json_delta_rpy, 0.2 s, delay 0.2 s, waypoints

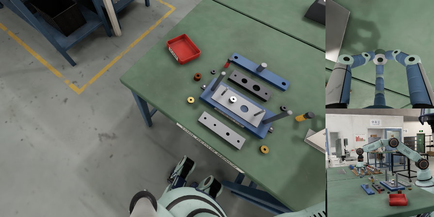R 577 -171 58, 0 -1 -100, 100 1 0, 23, tips 0 -19 145, 18 10 145, -16 9 145. Base. Camera 25 245 534, 28 23 -93, 62 -78 0

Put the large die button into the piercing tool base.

{"arm": {"position": {"x": -37.0, "y": 52.5, "z": 65.4}, "rotation": {"roll": 0.4, "pitch": 0.0, "yaw": -0.1}, "grip": 0.06, "thumb": {"thumb_x": 0.0, "thumb_y": 10.8, "thumb_z": -5.0}, "index": {"index_x": -15.0, "index_y": -8.9, "index_z": -7.9}, "middle": {"middle_x": 15.5, "middle_y": -8.1, "middle_z": -7.9}}, "base": {"forward": -0.1, "left": 0.3, "turn_left": 0.0}}
